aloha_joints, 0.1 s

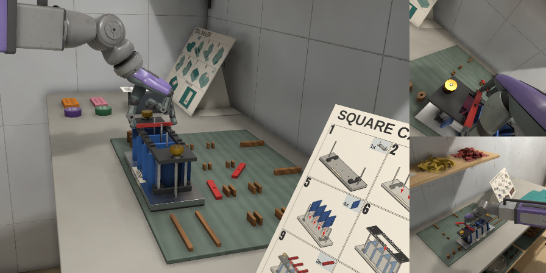R joints -14 84 70 -14 -50 27, 692 141 928, -1 3 -100, 99 -12 -1, 48, tips 15 1 122, 15 96 121, 7 32 73, -8 29 66, -17 31 59. Torso joints 690. Base. Camera 343 -800 1229, 43 84 -32, 90 -44 4
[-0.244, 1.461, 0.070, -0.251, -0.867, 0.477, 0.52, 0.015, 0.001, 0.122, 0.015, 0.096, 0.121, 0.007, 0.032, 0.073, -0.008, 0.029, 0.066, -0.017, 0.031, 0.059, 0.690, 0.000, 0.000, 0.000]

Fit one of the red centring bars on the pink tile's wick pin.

[-0.245, 1.458, 0.071, -0.253, -0.864, 0.479, 0.35, 0.015, 0.009, 0.123, 0.015, 0.090, 0.122, 0.007, 0.032, 0.073, -0.008, 0.029, 0.065, -0.016, 0.031, 0.059, 0.690, 0.000, 0.000, 0.000]
